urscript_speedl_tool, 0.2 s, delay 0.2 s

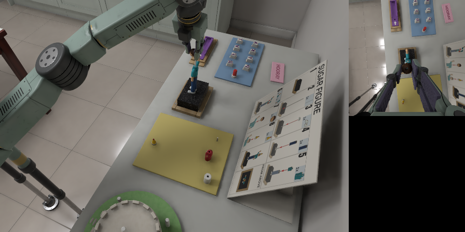R 52 500 652, 13 95 28, 88 2 -48, 24. Base. Camera 758, -1 79 61, 100 2 0

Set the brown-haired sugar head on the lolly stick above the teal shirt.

speedl(in_tool([0.006, 0.002, 0.012, 0.01, 0.01, -0.05]), a=5)
rq_move(254)
set_base([0.000, 0.000, 0.00])
